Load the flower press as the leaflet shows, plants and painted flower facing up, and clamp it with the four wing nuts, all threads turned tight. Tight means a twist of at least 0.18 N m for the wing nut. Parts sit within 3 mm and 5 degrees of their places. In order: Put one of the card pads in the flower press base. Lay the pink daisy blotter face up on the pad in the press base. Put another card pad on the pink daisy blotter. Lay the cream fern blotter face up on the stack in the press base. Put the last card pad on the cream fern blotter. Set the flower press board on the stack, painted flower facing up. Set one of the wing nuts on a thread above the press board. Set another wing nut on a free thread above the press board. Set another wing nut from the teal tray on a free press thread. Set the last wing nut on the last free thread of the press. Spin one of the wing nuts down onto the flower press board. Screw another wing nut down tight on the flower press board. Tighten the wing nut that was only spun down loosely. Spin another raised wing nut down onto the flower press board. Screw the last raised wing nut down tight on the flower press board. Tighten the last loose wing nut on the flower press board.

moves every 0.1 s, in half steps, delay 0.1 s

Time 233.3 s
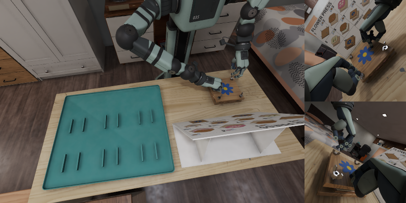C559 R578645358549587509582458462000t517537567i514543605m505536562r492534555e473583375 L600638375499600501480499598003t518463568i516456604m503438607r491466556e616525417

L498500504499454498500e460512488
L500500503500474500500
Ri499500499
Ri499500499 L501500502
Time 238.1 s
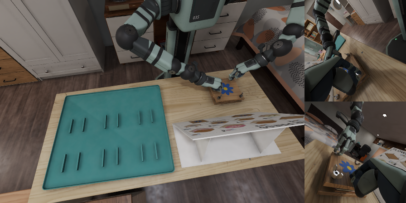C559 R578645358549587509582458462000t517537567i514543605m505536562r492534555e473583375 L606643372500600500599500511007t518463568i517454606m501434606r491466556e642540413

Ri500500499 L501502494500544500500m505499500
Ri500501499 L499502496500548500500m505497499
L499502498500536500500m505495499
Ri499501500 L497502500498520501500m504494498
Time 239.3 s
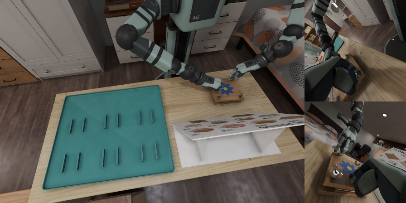C559 R578645358549587508582458462000t517537567i514543605m505536562r492534555e473583375 L606643373500600500599500512009t518463568i517455606m498428605r491466556e642539413

Ri499501500 L496500511500422500500m506506501
L495492509500436500500m503506499
L495484507500456500500m502508498
L495480504500466500500m500506498
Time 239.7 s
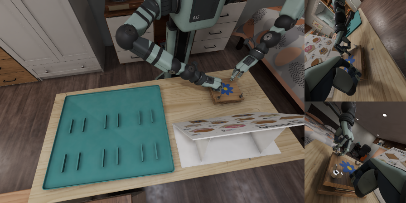C559 R578645358549587509582458462000t517537567i514543605m505536562r492534555e472583375 L605642374500600500577500564005t518463568i516460604m505431607r491466556e644534419

L495478504500470500500m499504497
L498484504500480500500m498500499
L501494502500492500500m499497500e502496503
Lm500496501e506502501
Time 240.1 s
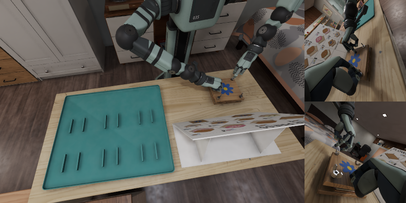C559 R578645358549587509582458462000t517537567i514543605m505536562r492534555e473583375 L604638375500600500561500579002t518463568i516460604m504436604r491466556e641529422

Lm500497501
hold
hold
L500500500
L499500498
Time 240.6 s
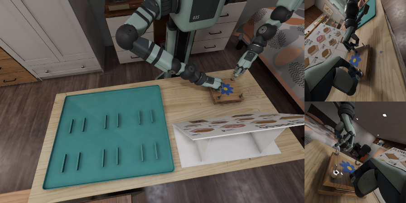C559 R578645358549587509582458462000t517537567i514543605m505536562r492534555e473583375 L605638375500600500560500580004t518463568i516460604m503432605r491466556e642530422

hold
hold
Li499500500m500507497
Li499501501m501530472
Lm502530461
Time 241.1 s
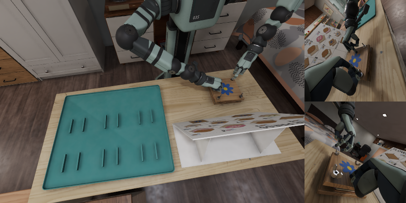C559 R578645358549587509582458462000t517537567i514543605m505536562r492534555e473583375 L604638375500600500561500580004t518463568i516460604m503434604r491466556e641530422

Li499501500
hold
Lm500501493
Lm500500496
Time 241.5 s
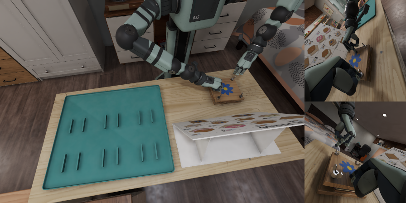C559 R578645358549587509582458462000t517537567i514543605m505536562r492534555e473583375 L604638375500600500561500580000t518463568i515461604m505463566r491466556e641530422

hold
Li500499500
hold
R497496502 L501496502
R498470504 L500494500
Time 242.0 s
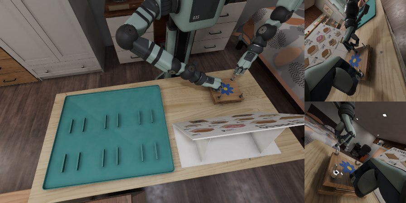C559 R578645358549587509582458462000t517537567i514543605m505536562r492534555e473583375 L604638375500600500561500580000t518463568i515460604m505463563r491466556e641530422

R501454507498502504500i500501500 L495492494497504505500
R497454512493502508500i500501500 L486492483493508513500
R496470518490502510500i500499500 L483496472490512520500
R498488520490504513500i500501500 L480500465489516524500
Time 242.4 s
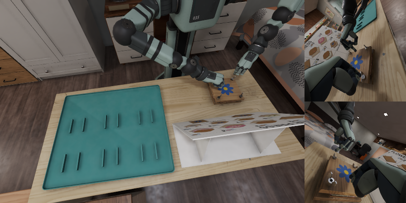C559 R577638359545589507584461462000t517537567i514540605m505536562r492534555e471576376 L603637372495600498563505578000t518463568i515460604m505463563r491466556e644531422

R498498520488504514500 L479504460488518527500
R496500521487504516500i500501500 L479504460488518527500
R495500522487504516500 L479502460488516527500
R495498522487504513500 L477502462487516528500
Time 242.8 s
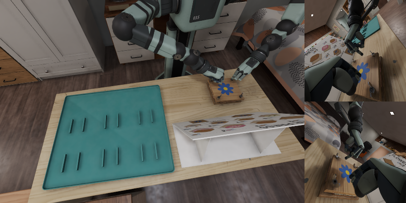C559 R576637363535593497586466463000t517537567i515541604m505536562r492534555e472572375 L597637364475596492570524568000t518463568i515460604m505463563r491466556e651542418

R496498518490504510500 L481514469487514523500
R498500514493502508500 L488532479491508515500
R499500508497502505500 L494536489496504508500
L496528498
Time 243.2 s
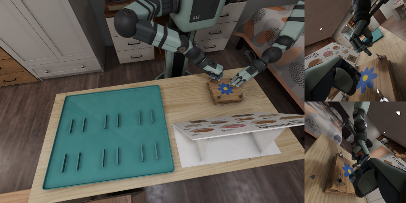C559 R575637366528595489588470463000t517537567i515541604m505536562r492534555e475568374 L593641356459590487570540558000t518463568i515460604m505463563r491466556e655556412

L498520501
L500518503
L500520503500500500500
L501528502i499495502
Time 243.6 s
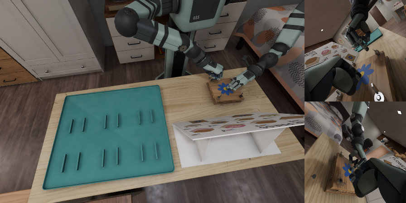C559 R575637366526596489588471462000t517537567i515541604m505536562r492534555e476568374 L593645355457589487570542557000t518463568i515460604m505463563r491466556e655561410

L502530503i500499501
Li499496502
Li500499501
Li499500500
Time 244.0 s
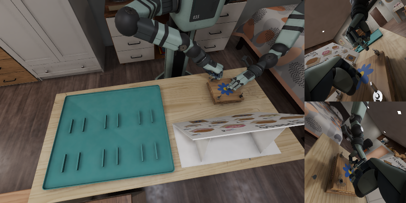C559 R575637367526596489588471462000t517537567i515541604m505536562r492534555e476568374 L593645356456588486570544556000t518463568i515460604m505463563r491466556e655562410

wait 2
Li500499500
R499500496 Li500498500
hold
Li500499500
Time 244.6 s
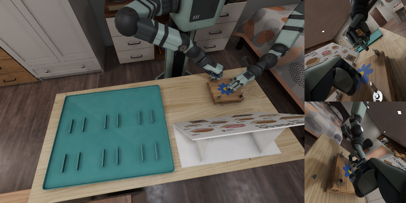C559 R575637366527596489588471462000t517537567i515541604m505536562r492534555e476568374 L593645355455588486570544556000t518463568i515461604m505463563r491466556e655563410

Li499497501
hold
R500504500 Li499496501
R497512500500504500500 Li499498501
R496520501500508500500
R496522501e500522497 Li499498501
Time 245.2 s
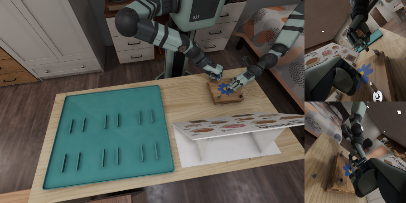C559 R575638366526596488588471461000t517537567i515541604m505536562r492534555e476569374 L593645355455588486570544556000t518463568i515461604m505463563r491466556e655563410

R496520498500502500500e494522499 Li499496501
R489510496
R480502500 Li499496501
R473500511
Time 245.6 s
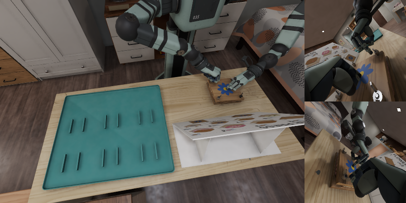C559 R574642366526596487586471459000t517537567i515541604m505536562r492534555e475573374 L593645356455588486570544556000t518463568i515461604m505463563r491466556e655563410

R475500520
R487502528i500501501
R500502533
R518502529i500499500
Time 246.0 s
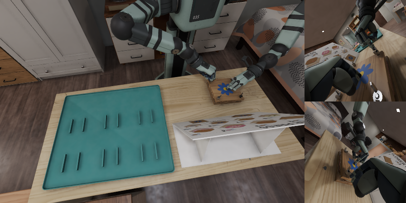C559 R569642370526596487586471459000t517537567i514544606m505536562r492534555e470573376 L593645355456588486570544556000t518463568i515461604m505463563r491466556e655563410

R532502518i500497499
R539500505i501496499
R537500489i501496499 Li499495502
R525500473i501496499
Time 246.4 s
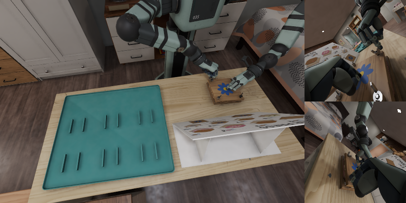C559 R575642374526596488587471459000t517537567i515539604m505536562r492534555e477573373 L593645355456589486570544556000t518463568i515461604m505463563r491466556e655563410

R510500464i500501500 Li499495502
R492500463i499502501
R476500470i499502501 L498528501i499496501
R464500483i499503501 Li499497501
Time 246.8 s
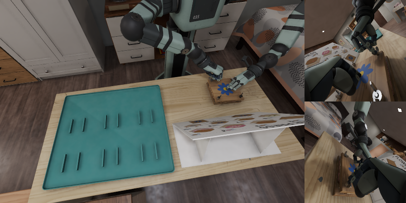C559 R577642368526596488587471459000t517537567i516535602m505536562r492534555e479572372 L593646356456588486570544556000t518463568i514458605m505463563r491466556e655563410

R459500499i499504501 Li499500500
R462502517i499502501e458512521 Li500502499
R477502529 Li500502499
R494504535i500499500 Li500504499
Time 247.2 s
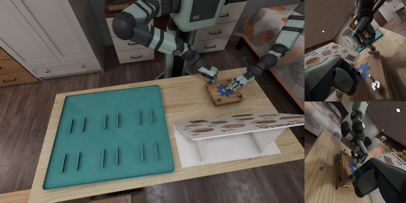C559 R570641368527596487586470459000t517537567i514542605m505536562r492534555e471573376 L592646355455588486570544556000t518463568i513452607m505463563r491466556e655563410

R512502531i500498499 Li501507498
R529502521i500499500
R536500507 Li501508498
R534500491 Li501509498
